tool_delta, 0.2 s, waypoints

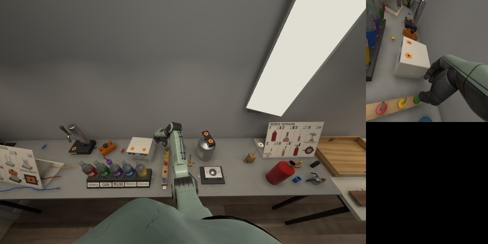R -161 823 569, -1 100 -1, -82 0 57, 40, tips 19 26 148, 27 86 150, 5 86 150, -16 86 146. Base. Head 51 46. Camera 982, 0 72 69, 100 0 0

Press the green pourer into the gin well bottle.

R469487553500499511501t500499500i500501501m500502500r500500500 B500500501 E501500
